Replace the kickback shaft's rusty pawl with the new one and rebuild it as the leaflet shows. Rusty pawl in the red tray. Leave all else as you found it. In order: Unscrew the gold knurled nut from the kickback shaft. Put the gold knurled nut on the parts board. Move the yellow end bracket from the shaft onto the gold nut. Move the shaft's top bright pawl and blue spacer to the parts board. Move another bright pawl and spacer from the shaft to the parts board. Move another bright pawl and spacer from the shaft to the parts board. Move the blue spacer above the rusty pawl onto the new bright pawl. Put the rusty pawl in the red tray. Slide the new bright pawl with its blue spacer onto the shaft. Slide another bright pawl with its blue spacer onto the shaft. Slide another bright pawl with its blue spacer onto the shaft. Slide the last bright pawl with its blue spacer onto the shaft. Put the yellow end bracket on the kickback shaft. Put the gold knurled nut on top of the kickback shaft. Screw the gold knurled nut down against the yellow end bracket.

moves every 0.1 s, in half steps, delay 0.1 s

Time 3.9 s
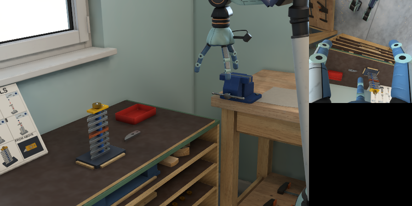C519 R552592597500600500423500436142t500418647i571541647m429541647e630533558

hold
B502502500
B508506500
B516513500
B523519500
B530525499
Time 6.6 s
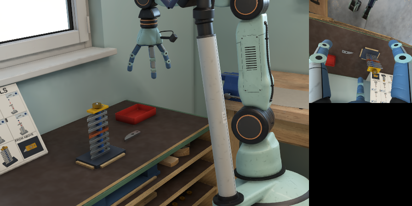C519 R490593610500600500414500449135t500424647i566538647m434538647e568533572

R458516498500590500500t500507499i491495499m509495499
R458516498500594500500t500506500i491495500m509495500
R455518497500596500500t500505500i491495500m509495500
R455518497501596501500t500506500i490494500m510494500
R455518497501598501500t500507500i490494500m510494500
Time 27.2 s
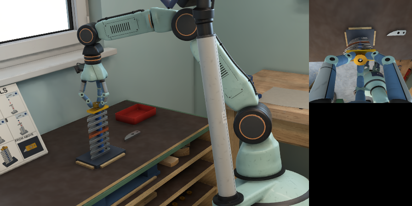C519 R441621606500600500585500553027t500479646i518512646m481510646e525549583

R500498500499388501500
R500498500500390500500i486488491
R500498500500388500500
R500498500500390500500
R501498499499390501500
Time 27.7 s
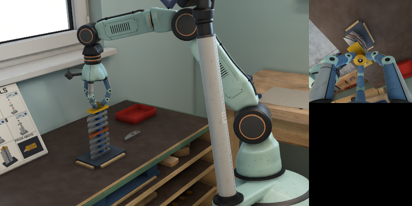C519 R441621606500600500498500600027t500479646i518511646m481511646e525549583

R501498499499390501500
R500498500500388500500
R500498500500390500500
R500498500500388500500
R503498500500388500500
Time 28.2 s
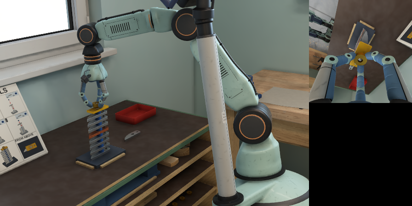C519 R441621606500600500413500550027t500479646i518511646m482511646e525549583

R503498500500390500500
R501498501500390500500i486487492m515491492
R501498501500390500500
R501498501500390500500
R501498501500390500500
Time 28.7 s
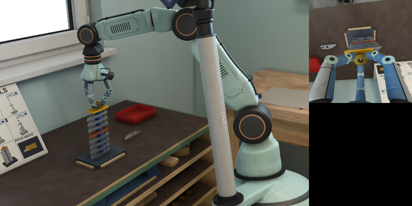C519 R441621606500600500413500451027t500479646i519511646m482511646e525549583

R501498501500390500500
R501498501500390500500
R501498501500390500500
R501498501500388500500
R501498501500388500500
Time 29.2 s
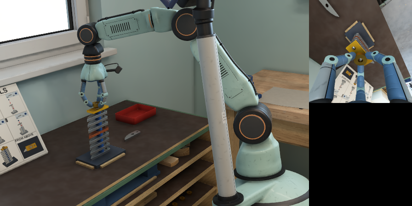C519 R441621606500600500486500401027t500479646i519511646m482511646e525549583

R501498501500390500500
R501498501500392500500
R501498501500400500500t500507497i493493496m508495496
R501498501500418500500t500501500i500500501m501500500
R501498501500444500500t500498500i502501500m498501500
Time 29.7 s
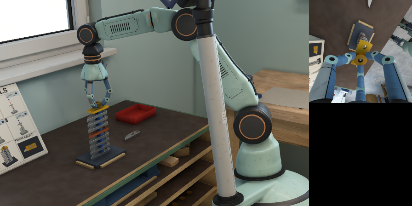C519 R441621606500600500581500441027t500478646i519511646m481511646e525550583

R500500500500474500500t500496500i504502500m497502500
R500500500
hold
Rt500499500i502501500m499501500
R500500500500516500500t500499500m499501500
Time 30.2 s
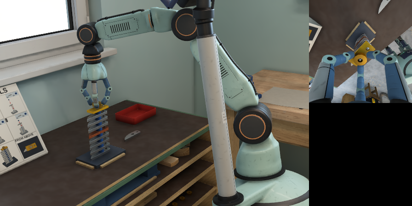C519 R442621606500600500590500457036t500474646i522513646m478513646e525550583

R500500500500542500500t500499500
R500500500500570500500m499500500
R500500500500592500500
R500500500500606500500
R500500500500610500500
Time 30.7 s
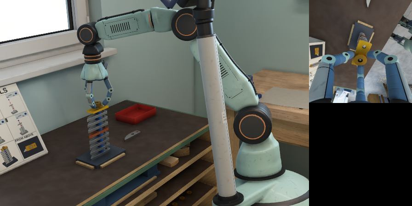C519 R442621606500600500552500415038t500473646i523514646m477513646e525549583

R500500500501612499500
R500500500501610499500
R500500500500610500500
R500500500500610500500
R500500500500610500500
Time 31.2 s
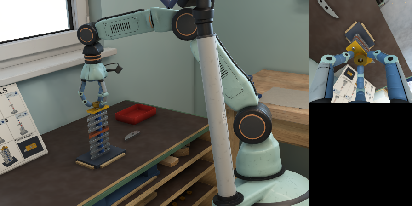C519 R442621606500600500453500412038t500473646i523514646m477513646e525549583

R500500500500610500500
R500500500500610500500
R500500500501610499500
R500500500500610500500
R500500500500610500500
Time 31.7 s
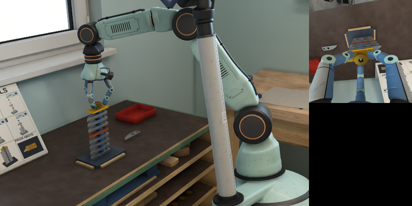C519 R442621606500600500400500495038t500473646i523514646m477513646e525549583

R500500500500610500500
R499502501500610500500
R500500500500608500500
R500500500500610500500
R500500500500610500500
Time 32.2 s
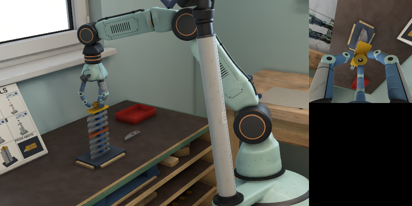C519 R442621606500600500444500583038t500473646i523514646m477513646e525549583

R500500500500610500500
R500500500500608500500
R500500500500608500500
R500500500500610500500
R500500500501610499500
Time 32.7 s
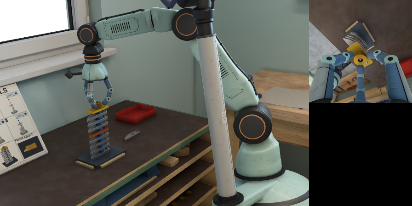C519 R441621606500600500542500591038t500473646i523514646m477513646e525549583

R500500500501610499500t500504500i496497500m503498500
R500500500500608500500
R500500500500600500500t500504500
R500500500500582500500t500504500i496498500m503498500
Rt500499500i498499500m499500500
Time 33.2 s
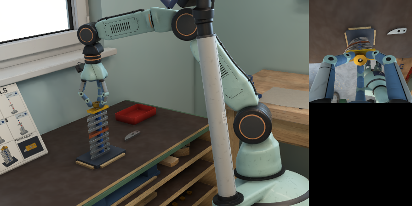C519 R441621606500600500597500523031t500476646i520511647m479512646e525549583

R500498500500484500500t500505498i493497497m506496497
R500500500500436500500t500510495i487493493m512492494
R500500500500406500500m513493494
R500498500500394500500i489492494
R500498500500390500500t500510496i488490494m514493494
